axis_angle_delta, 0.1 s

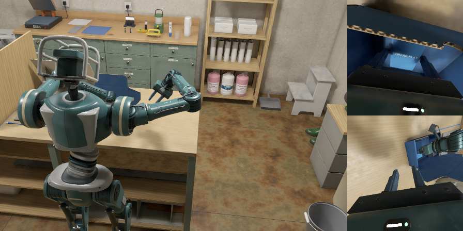R 454 -279 214, 0 58 -82, -1 82 58, 35. L 479 -27 19, 21 -1 -98, 0 100 -1, 87. Base. Camera -1090 -533 1156, 83 7 -56, 10 -99 3

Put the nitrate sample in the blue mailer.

right position: 0.0 0.0 0.0
left position: 0.0 0.0 3.6
base: 0.0 0.0 0.0
